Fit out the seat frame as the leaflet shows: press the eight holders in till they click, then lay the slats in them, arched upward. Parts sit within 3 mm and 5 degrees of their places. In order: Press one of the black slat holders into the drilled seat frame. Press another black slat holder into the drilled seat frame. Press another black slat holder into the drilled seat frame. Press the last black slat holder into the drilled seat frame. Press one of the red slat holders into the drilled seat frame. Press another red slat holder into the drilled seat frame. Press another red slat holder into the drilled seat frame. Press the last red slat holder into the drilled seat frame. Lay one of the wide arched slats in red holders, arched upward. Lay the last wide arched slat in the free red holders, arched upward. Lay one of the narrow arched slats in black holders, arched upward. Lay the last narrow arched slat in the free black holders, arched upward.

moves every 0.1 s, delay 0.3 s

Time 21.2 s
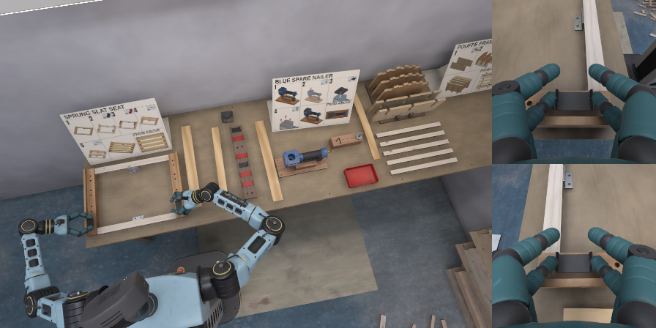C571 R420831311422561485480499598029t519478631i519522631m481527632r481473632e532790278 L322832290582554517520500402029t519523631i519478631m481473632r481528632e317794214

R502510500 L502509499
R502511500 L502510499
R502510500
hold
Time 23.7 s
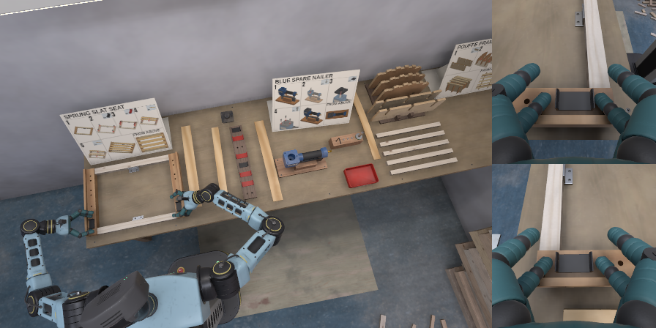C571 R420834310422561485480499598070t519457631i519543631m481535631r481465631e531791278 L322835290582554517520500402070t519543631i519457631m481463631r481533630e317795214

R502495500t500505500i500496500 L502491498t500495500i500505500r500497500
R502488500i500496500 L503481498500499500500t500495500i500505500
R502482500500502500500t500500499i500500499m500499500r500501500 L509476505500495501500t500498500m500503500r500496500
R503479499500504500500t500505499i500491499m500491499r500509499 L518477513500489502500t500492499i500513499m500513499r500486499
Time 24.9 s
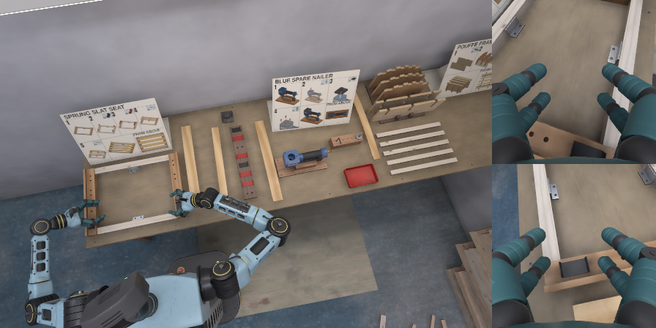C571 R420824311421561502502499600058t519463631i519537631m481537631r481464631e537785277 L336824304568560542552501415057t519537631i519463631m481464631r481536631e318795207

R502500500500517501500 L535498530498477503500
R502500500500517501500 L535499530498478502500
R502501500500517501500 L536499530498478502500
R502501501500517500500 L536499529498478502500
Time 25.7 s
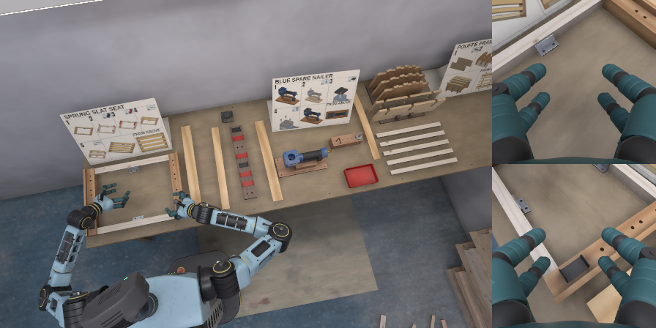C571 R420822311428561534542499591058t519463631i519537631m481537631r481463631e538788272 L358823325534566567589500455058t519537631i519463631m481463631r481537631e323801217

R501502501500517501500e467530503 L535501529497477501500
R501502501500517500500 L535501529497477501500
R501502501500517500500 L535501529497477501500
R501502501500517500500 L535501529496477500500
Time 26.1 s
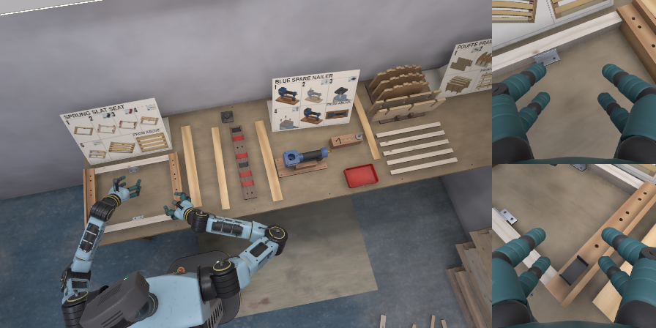C571 R419822312436560548559500580058t519463631i519537631m481537631r481463631e535795270 L369823336514570570598500481058t519537631i519463631m481463631r481537631e335809231

R501502502500517501500 L535501528496478500500
R500502502500517501500 L535501528497478500500
R500503502500516500500 L534501527497478500500
R500503501500515500500 L534501526497478499500e535480529
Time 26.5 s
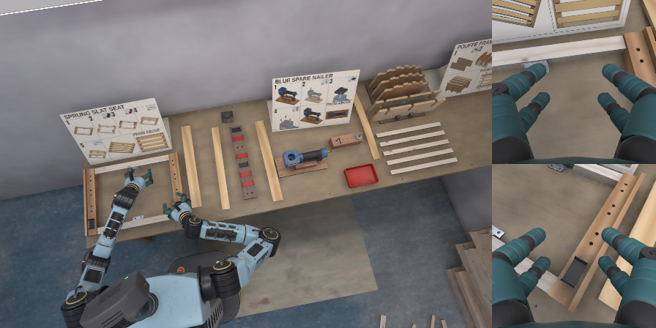C571 R419822313447561560575500566058t519463631i519537631m481537631r481463631e529802268 L380823346494573568600500509058t519537631i519463631m481463631r481537631e352811246

R500502501501513500500 L530501522497481499500
R500501501501510500500 L525501518498485499500
R501502500500506500500 L516501511499491500500
L509501505
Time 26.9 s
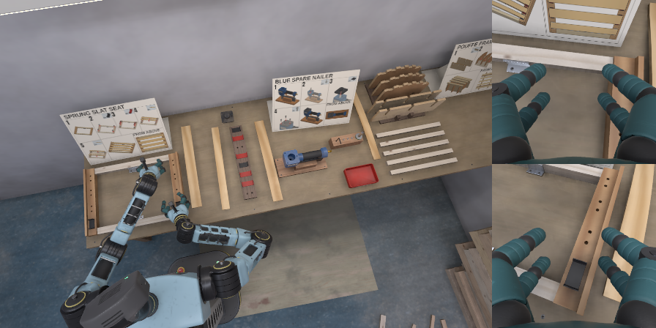C571 R419823314460560569586500551058t519463631i519537631m481537631r481463631e520809267 L391823356477576561594500535058t519537631i519463631m481463631r481537631e370806259

L504501502
hold
hold
hold
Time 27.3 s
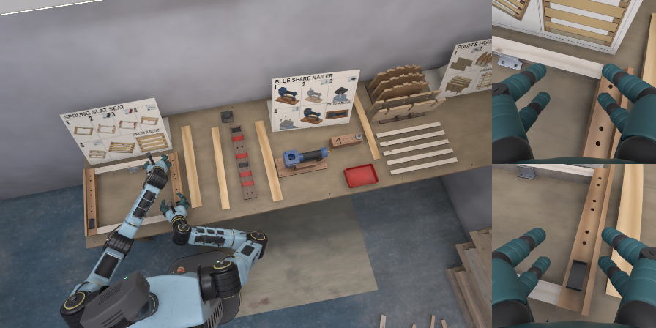C571 R418823314465560572590500544058t519463631i519537631m481537631r481463631e516812266 L396823359471577557589500545058t519537631i519463631m481463631r481537631e379799265

B503496498
L502501500 B509489493
B517480487
B524471482
B530463477
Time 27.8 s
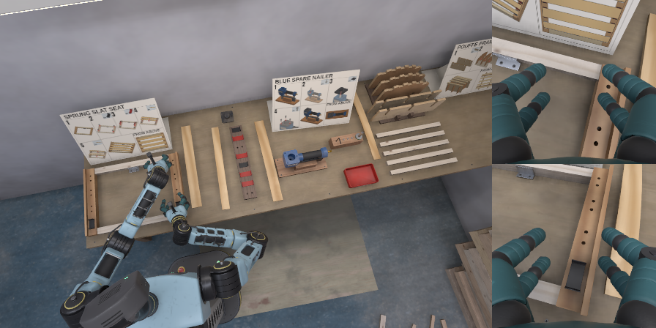C571 R419822314465560572590500544058t519463631i519537631m481537631r481463631e516812266 L397823360472577558590500544058t519537631i519463631m481463631r481537631e380799265

B534457473
B537453471
B539451470
B540447466
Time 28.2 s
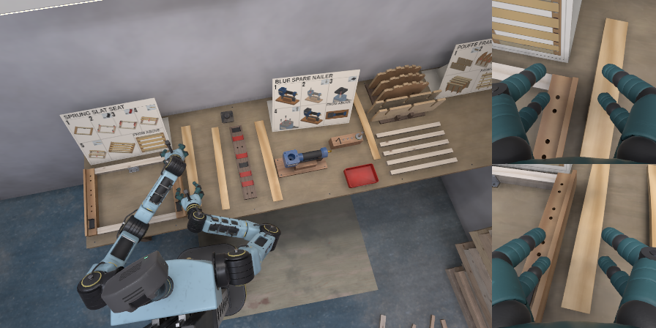C571 R438823330469560574592500538058t519463631i519537631m481537631r481463631e530812274 L418823377475577559592500539058t519537631i519463631m481463631r481537631e393799280

B540447469
B537453472
B533460475
B528467479
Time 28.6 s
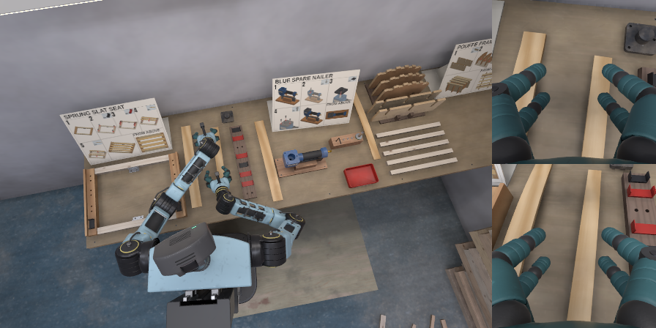C571 R471823350476560576596501529058t519463631i519537631m481537631r481463631e550813286 L456823399480577561596501530058t519537631i519463631m481463631r481537631e416800304

B522475483
B515483488
B508491494
hold
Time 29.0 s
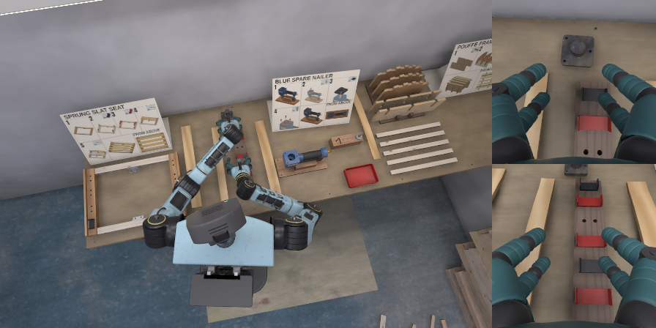C571 R493823363482560578597500522058t519463631i519537631m481537631r481463631e570813296 L482823413485577563597500523058t519537631i519463631m481463631r481537631e437801323

hold
hold
hold
hold
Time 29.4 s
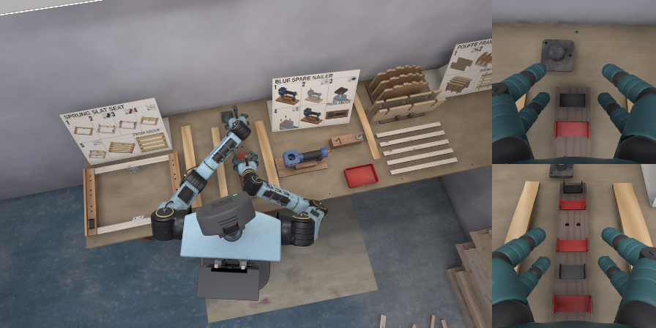C571 R498823367483560578598500521058t519463631i519537631m481537631r481463631e576813298 L488823417486577563598500521058t519537631i519463631m481463631r481537631e444801328

hold
hold
hold
hold
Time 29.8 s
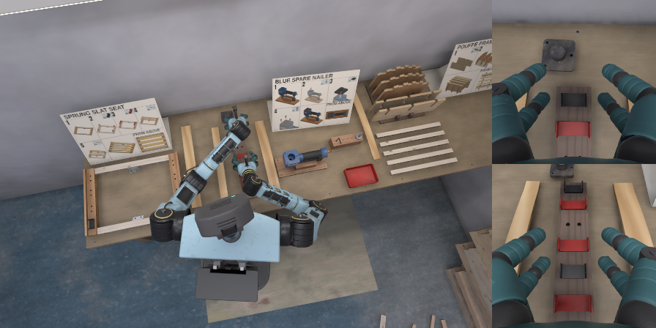C571 R498823367483560578598500521058t519463631i519537631m481537631r481463631e576813298 L488823417486577563598500521058t519537631i519463631m481463631r481537631e444801328

hold
R499509499 L500509499
R499518499 L500519499
R499528499 L499529499
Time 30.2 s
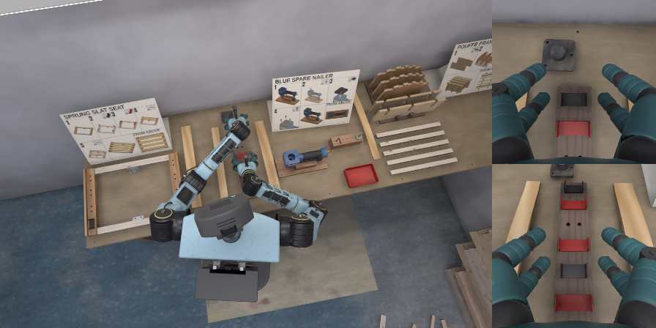C571 R498823367483560578598500521058t519463631i519537631m481537631r481463631e576813298 L487823417486577563598500521058t519537631i519463631m481463631r481537631e444801328

R499532499 L499533499
R499531498e502501494 L500531498
R499526498e502500496 L500526498
R500516499 L500516499
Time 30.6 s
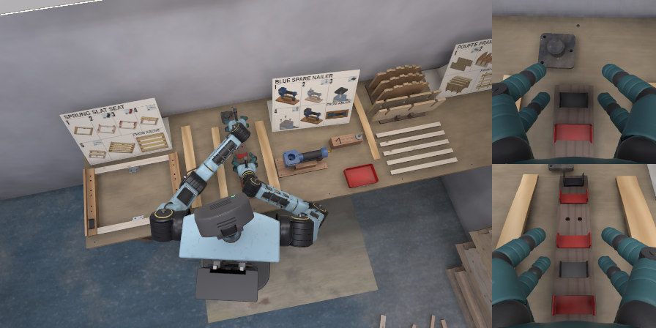C571 R498829367483560578598500521058t519463631i519537631m481537631r481463631e576814296 L487830417486577563598500521058t519537631i519463631m481463631r481537631e444802327

hold
hold
hold
hold
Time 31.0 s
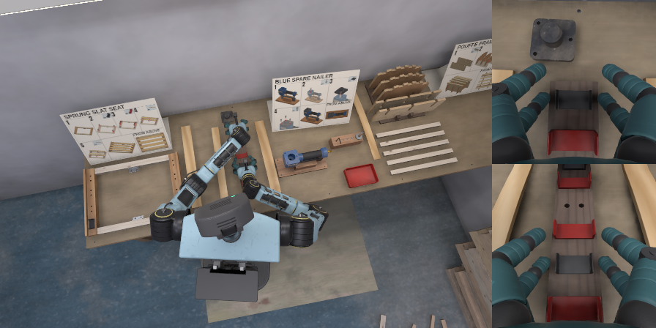C571 R498837367483560578598500521058t519463631i519537631m481537631r481463631e577814294 L488838417486577563598500521058t519537631i519463631m481463631r481537631e444804325

hold
R498500499 L498500499
R497500499
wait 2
L499501500
hold
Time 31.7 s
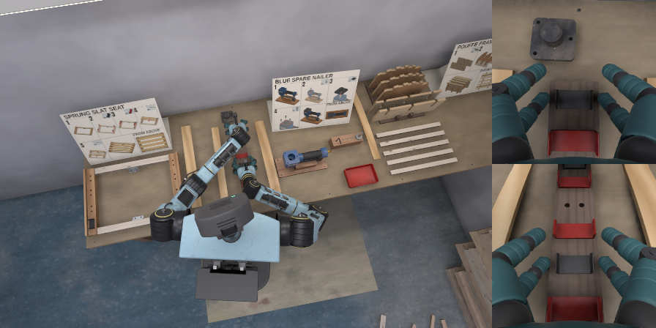C571 R498837367483560578598500521058t519463631i519537631m481537631r481463631e576815294 L487838417486577563598500521058t519537631i519463631m481463631r481537631e444804325

hold
Rt500508500i500492500m500492500r500508500 Lt500492500i500508500m500508500r500492500
Rt500512500i500488500m500488500r500512500 Lt500488500i500512500m500512500r500488500
Rt500512500i500488500m500488500r500512500 Lt500488500i500512500m500512500r500488500
Rt500504499i500494499m500494499r500506499 Lt500496499i500507499m500506499r500493499
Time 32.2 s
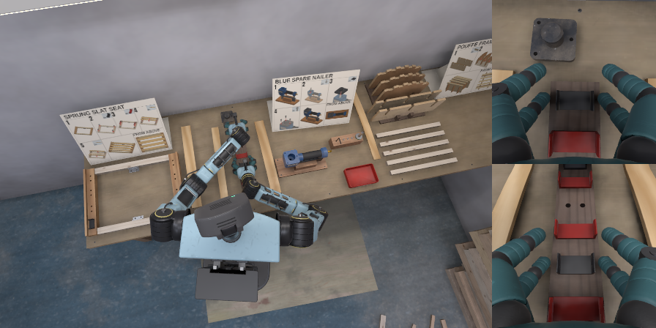C571 R497837367483560578598500521057t519463631i519536631m481537631r481463631e576815294 L487838417486577563598500521057t519537631i519463631m481464631r481537631e444804325

Rt500509497i500484495m500481495r500518495 Lt500490497i500517495m500519495r500481495
Rt500517493i500472488m500467487r500532487 Lt500482492i500529487m500533486r500467486
Rt500522491i500467483m500460481r500539481 Lt500478490i500533482m500540480r500460480
Rt500513494i500479489m500462482r500537482 Lt500487495i500520490m500538483r500462483
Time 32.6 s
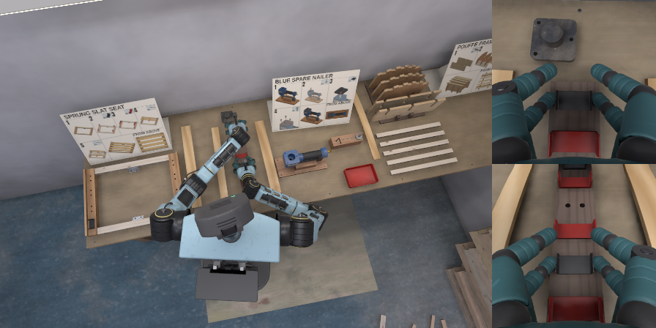C571 R498837367483560578598500521033t519475631i519525630m481529631r481472631e576815294 L487838417486577563598500521033t519525631i519475631m481471631r481529631e444804325

R499499499t500482506i500525509m500500501r500499500 L499497499t500517507i500475510m500501501r500499501
R499493499t500487506i500522510m500493500r500505500 L499487499t500513507i500479510m500506501r500494501
R499485499t500490505i500519508m500492500r500507500 L499474499m500507500r500492500
R499479499m500489499r500509500 L499459499m500509499r500490499
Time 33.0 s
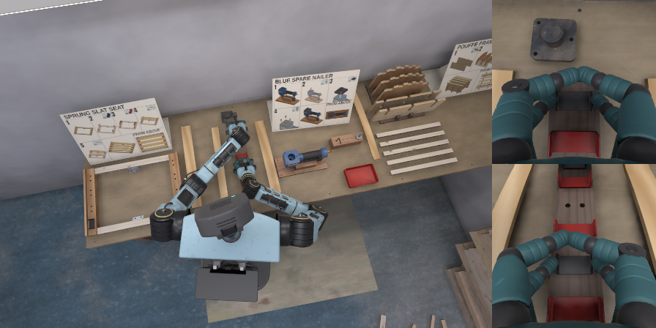C571 R497837367483560578598500521000t519490625i519501621m481528631r481473631e576815294 L487838417486577563598500521000t519510625i519498622m481473631r481528631e444804325

R499477499500499500500m500489499r500510500 L497450498500502500500m500511498r500489498e497489512
R499478500501495500500m500488498r500511499 L490451495500506500500m500512498r500488498e488492511
R498481500501490500500m500487498r500513498 L481460492500511500500m500513498r500487498
R497486500500487500500m500486497r500514497 L471475489500516500500m500514497r500486497
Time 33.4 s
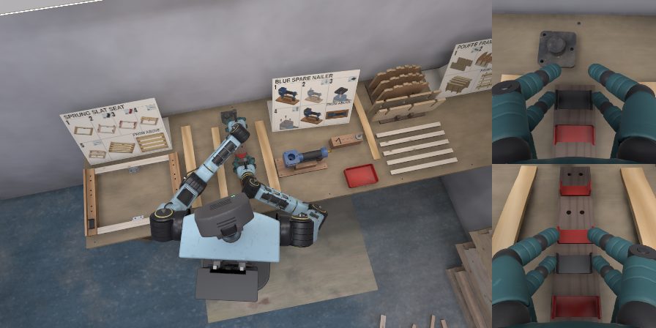C571 R497832366483560578598500521028t519477631i519522631m481528632r481471632e576814295 L487828417487577563598500521028t519522631i519478631m481471632r481528632e444803326

R497491501500486500500m500485497r500515497e518486510 L465489486500520500500m500515497r500485497
R497494501500485500500m500484496r500516496 L461498484500522500500m500516496r500484496
R497496501500485500500m500483495r500517495 L460501483500523500500m500517496r500483495
R497496501500485500500m500482495r500518495 L460503482500523500500m500518495r500482495
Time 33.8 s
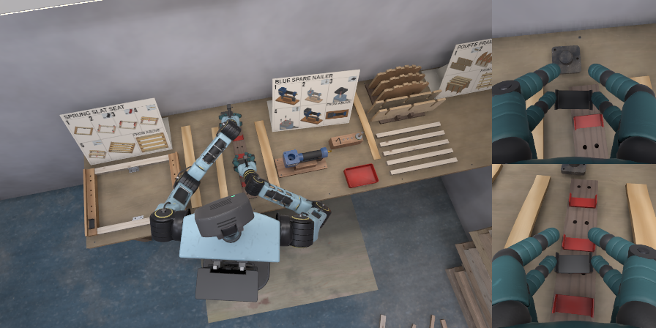C571 R497825367474560576595500532029t519477631i519522631m481528633r481471633e579812297 L480815414496577564600500506028t519522631i519478631m481472632r481528633e437803327

R498497501500485500500m500481495r500519494 L460503482500523500500m500519495r500481495
R498497501500485500500m500481494r500520494 L460504482499523500500m500520494r500481494e453500481
R498498501500485500500m500480494r500521494 L460504482499523500500m500521494r500480494
R497498501500485500500m500479493r500522493 L460505482500523500500m500522493r500479493
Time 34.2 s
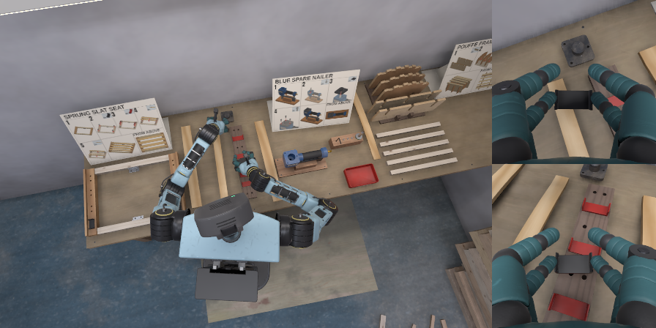C571 R495823367461560570587500549029t519477631i519522631m481528632r481472632e585807299 L467815408514576563598500478028t519522631i519478631m481472632r481528632e420809321

R497499501500485500500m500478493r500523493 L460505481500523500500m500523493r500478493
R498499501500485500500m500477492r500524492 L461505481500524500500m500524492r500477492
R498499501500485500500m500476492r500525492 L461505481500524500500m500525492r500476492
R498499501500485500500m500475492r500526491 L461505481500523500500m500525491r500475491
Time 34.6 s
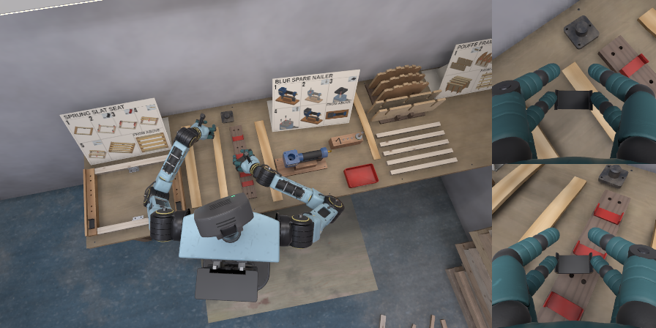C571 R494822368449560561576500565029t519477631i519522631m481528632r481472632e590802301 L453816402531577556588500452028t519522631i519478631m481472632r481528632e403809313

R498499501500485501500m500474491r500527491 L460505481499523500500m500526491r500474491
R498499501500485501500r500527490 L460505481499523500500m500527490r500473491
R498499501500485500500m500473490r500528490 L460505481500524500500m500528490r500472490
R498499501500485500500m500472490r500529489e505482514 L460504480500523500500m500529489
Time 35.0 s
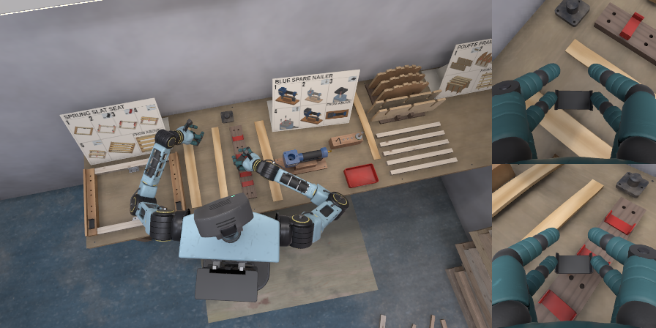C571 R493822368438560551563499578029t519477631i519522631m481528632r481472632e593797303 L440817395546576545571500429028t519522631i519478631m481472632r481528632e391806304

R498499501500485500500m500471489r500530489 L460504480500523500500r500471489
R499499501500485500500m500470489r500531488 L460504480499523500500m500530488r500470489
R498499501500485500500m500469488 L461505480499524500500m500531488r500469488
R498500501500486500500r500532487 L461505480499523500500m500532487r500468488
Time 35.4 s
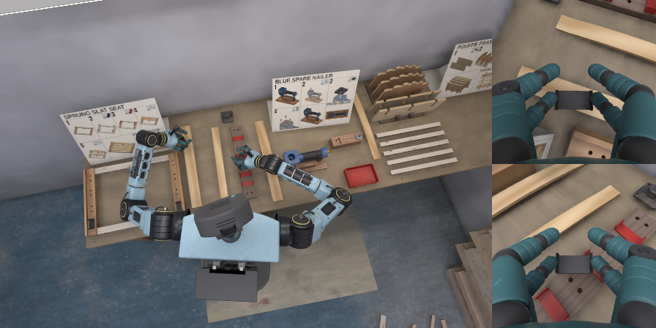C571 R492821368430560538548499588029t519477631i519522631m481528632r481472632e595792307 L426819388557577531548500412028t519522631i519478631m481472632r481528632e383802299

R498499501500488501500m500468487r500533487 L464504480500522500500r500467487
R499500500500490500500m500467486r500534486 L469503483500518500500m500533486
R500500499500493500500m500466486 L477503487500514500500m500534486r500466486
R500500499m500465485r500535485 L487502492m500535485r500465485
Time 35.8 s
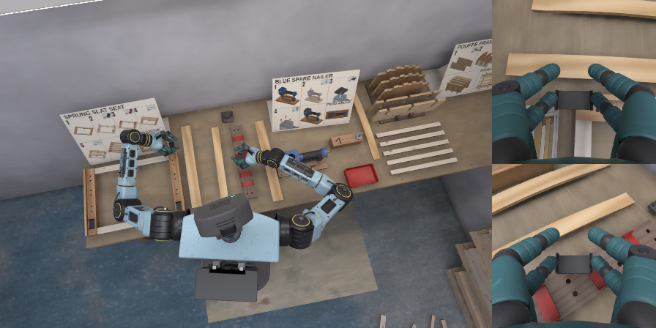C571 R491821369424560525531499595029t519477631i519522631m481528632r481473632e595788311 L412820381563576513521500402028t519522631i519478631m481473632r481528632e379798299

Rr500536484 Lr500464485
Rm500464484 Lm500536484r500463484
Rm500463484r500537483
R501501499m500462483r500538483 Lm500537483r500462483
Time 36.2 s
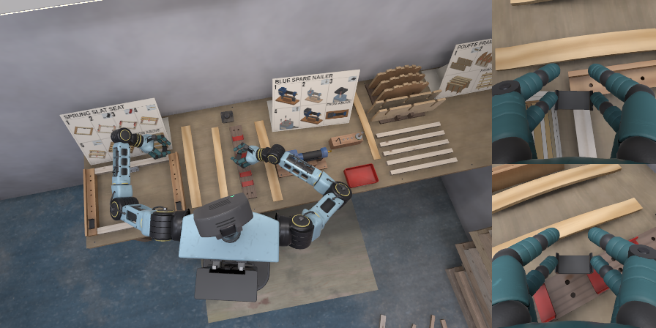C571 R490821369423560519524500597029t519477631i519522631m481528632r481473632e594788312 L404821377565576504506500400028t519522631i519478631m481473632r481528632e377795300

Rr500538482 Lm500538483r500461483
Rm500461482r500539482 Lm500539482r500460482
R502502499r500540481 L502501499r500460481
Rm500460481 Lr500459481
Rm500459481r500541481 Lm500540481
Lr500458480
R501501499m500458480r500542480 Lm500541481
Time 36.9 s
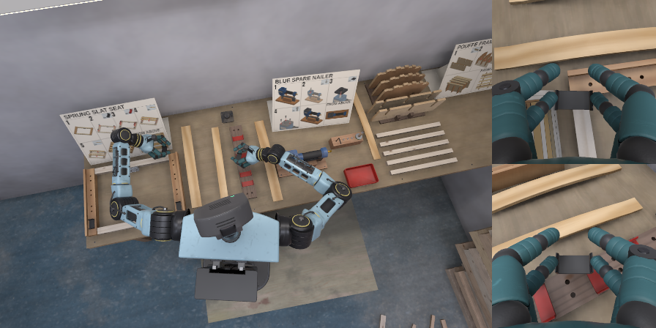C571 R490821369423560519524500597029t519477631i519522631m481528632r481473632e594788312 L404821377565576504506500400028t519522631i519478631m481473632r481528632e377794300

Lm500541480
hold
B500504502
B500513508
B500525516
B500536522
B499545527
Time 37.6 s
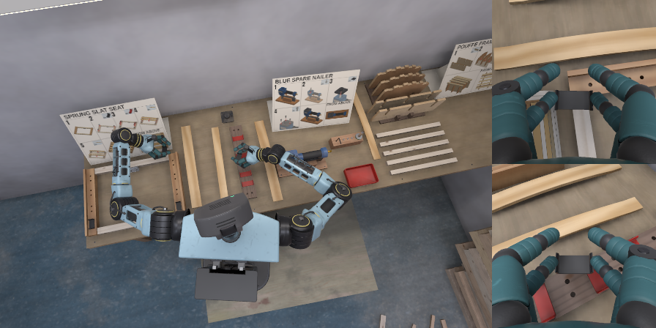C571 R490821369422560519524500597029t519477631i519522631m481527632r481473632e594788312 L404821376564576504506500400028t519522631i519478631m481473632r481528632e376794299

B499552532
B498556534
B498556535
B499555534
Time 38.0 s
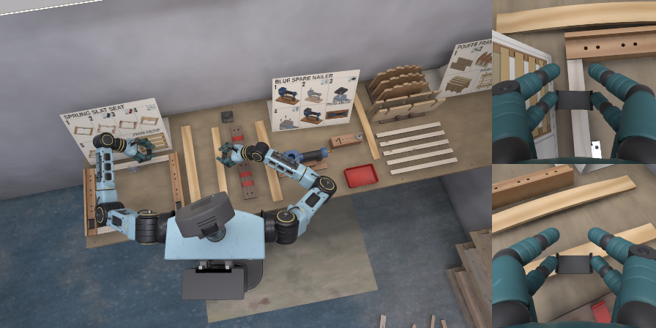C571 R468821369421560514517500598029t519477631i519522631m481527632r481473632e575788319 L382821371564576508512500401028t519522631i519478631m481473632r481528632e359794293

B499551532
B499545527
B500536522
L518492500 B500525515
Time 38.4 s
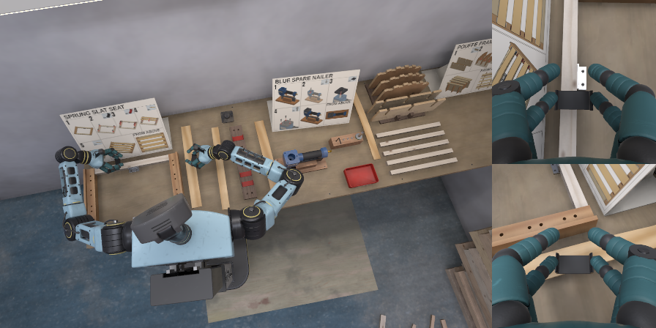C571 R431821365421561506507499600029t519477631i519522631m481527632r481473632e544788328 L344822358563576515523500403028t519522631i519478631m481473632r481528632e332794279

B499512508
hold
hold
hold
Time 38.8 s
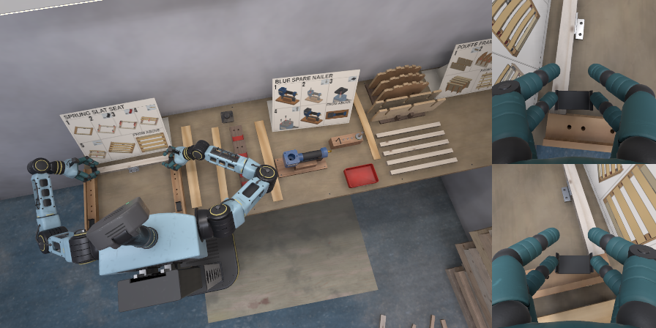C571 R408821363420560501500499600029t519477631i519522631m481527632r481473632e527786329 L322821350562576519529500404028t519522631i519478631m481473632r481528632e314795268

hold
hold
R502501499
hold
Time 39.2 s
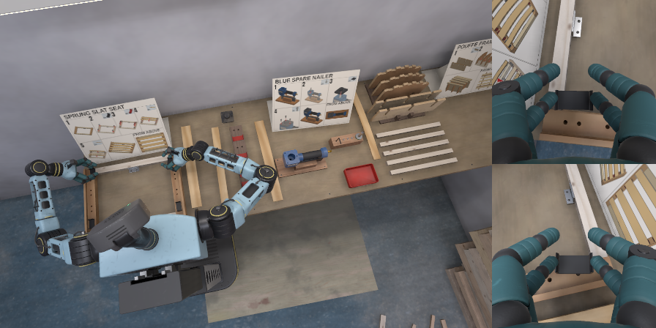C571 R407821362420560500500500600029t519477631i519522631m481527632r481473632e525787330 L322821349562576519530500405028t519522631i519478631m481473632r481528632e314795267

hold
hold
hold
hold
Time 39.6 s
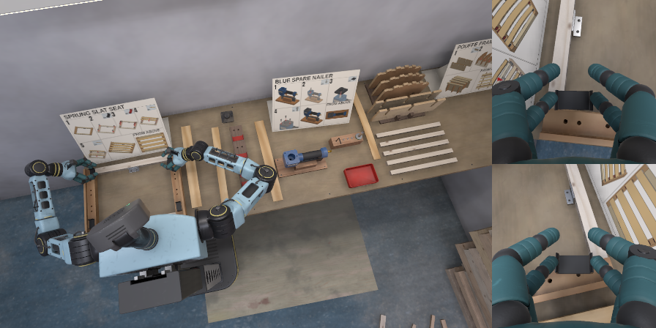C571 R407821362420560500500499600029t519477631i519522631m481527632r481473632e525787330 L321821348562576519530500405028t519522631i519478631m481473632r481528632e314795267

R499503502500496500500 L501503498500502500500
R495505504500493500500 L501506497500503500500
R491508507500489500500 L500510497500505501500
R489511508500486500500 L499512497500506501500
R490513507499487500500 L500512497499505501500
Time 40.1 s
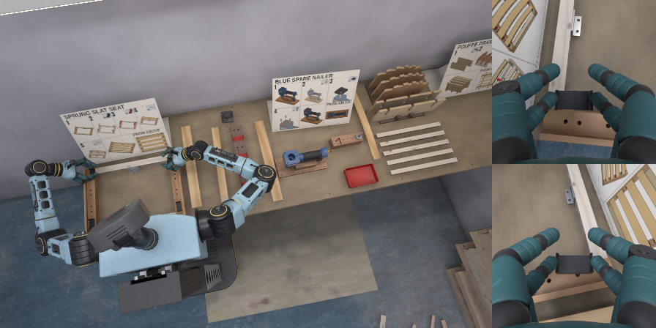C571 R406821362420560498497499600029t519477631i519522631m481527632r481473632e525787330 L321822348562576519529500404028t519522631i519478631m481473632r481528632e314795268

R493515504499490500500 L500511498499504501500
R497511502 L501507498
hold
hold
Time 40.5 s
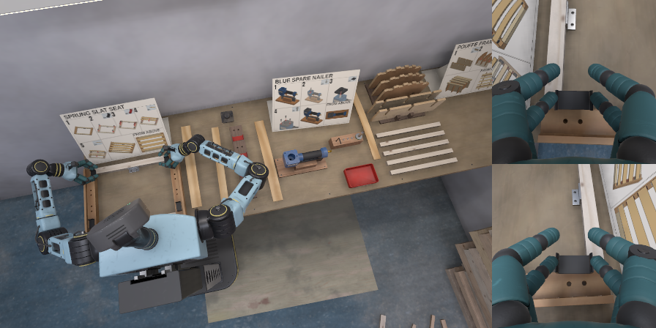C571 R402825365422560486482500598029t519477631i519522631m481527632r481473632e517790334 L320826348563576514523500403028t519522631i519478631m481473632r481528632e314795269

hold
hold
hold
hold
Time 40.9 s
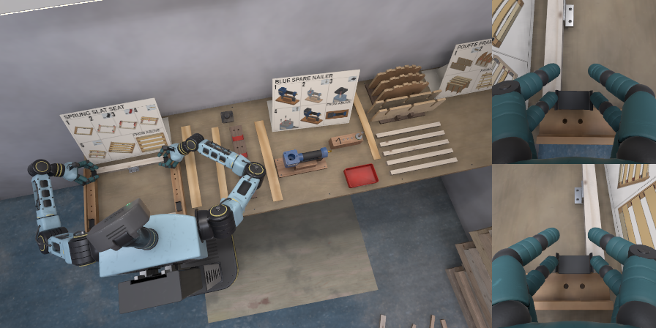C571 R401827365422560483479500598029t519477631i519522631m481527632r481473632e514791335 L320827347563577513521500402028t519522631i519478631m481473632r481528632e314795269

L503500499
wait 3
R510504502500499501500 L492503498501500500500
R518507504 L483506496
R521511504499500501500 L479510495
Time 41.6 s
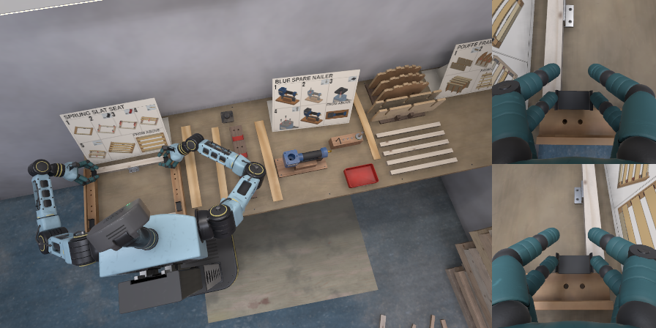C571 R401827365422561483479500598029t519477631i519522631m481527632r481473632e515791335 L320827347563577513521500402028t519522631i519478631m481473632r481528632e314795269

R517512503 L483512495
R510510501 L490510496500500501500
R506506501
hold
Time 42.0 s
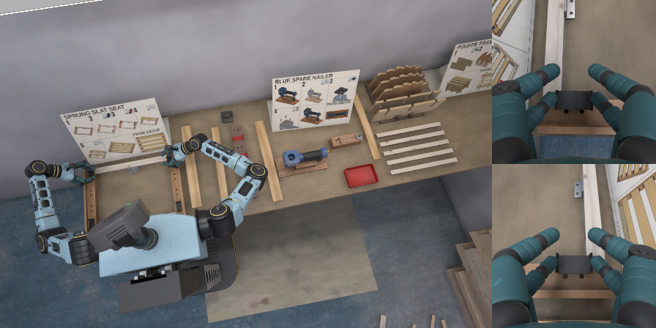C571 R406828366422560483479500598029t519477631i519522631m481527632r481473632e517791333 L315829347563576514521500402028t519522631i519478631m481473632r481528632e314794269

hold
hold
R501502499 L502501498
R501503499 L502502498500500501500
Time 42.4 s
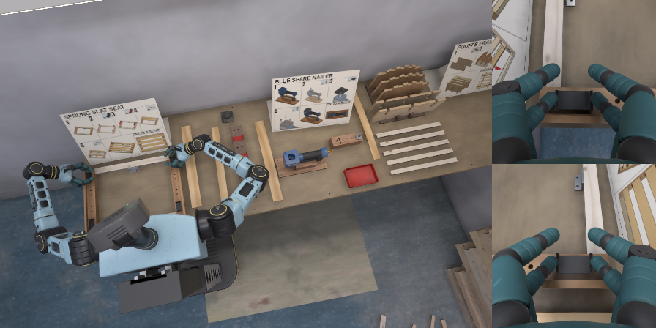C571 R408831367422560483479501598029t519477631i519522631m481527632r481473632e518792332 L312831346563577514521501402028t519522631i519478631m481473632r481528632e314794269

R501504498 L502503498
R502505499 L502503499
R502506499 L503504499
R502506500 L503504499
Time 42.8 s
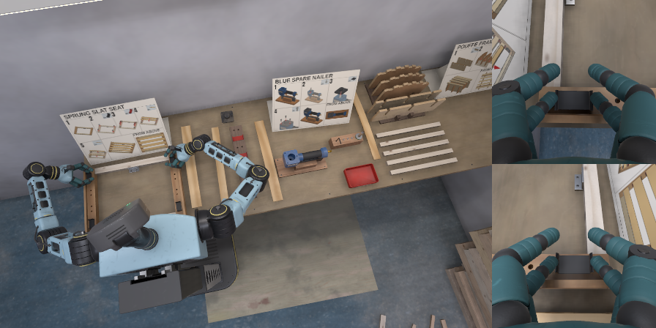C571 R408831366422560483479501598029t519477631i519522631m481527632r481473632e518792332 L312832346562577514521501402028t519522631i519478631m481473632r481528632e314794269

R502507500 L502506498
R501509500 L502507499
R501510500 L502509499
R501511500 L502511499
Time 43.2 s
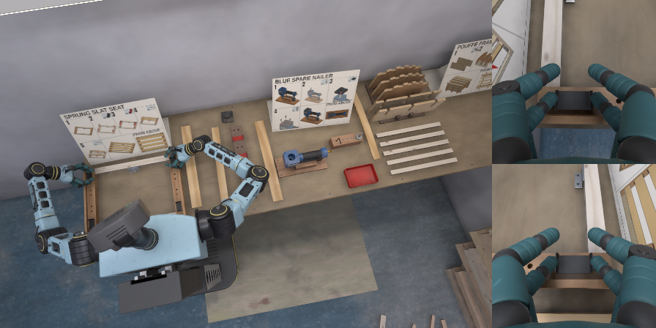C571 R408832366421560483479500598029t519477631i519522631m481527632r481473632e518793332 L312833346562577514521501402028t519522631i519478631m481473632r481527632e314795269

R501511500
hold
hold
hold
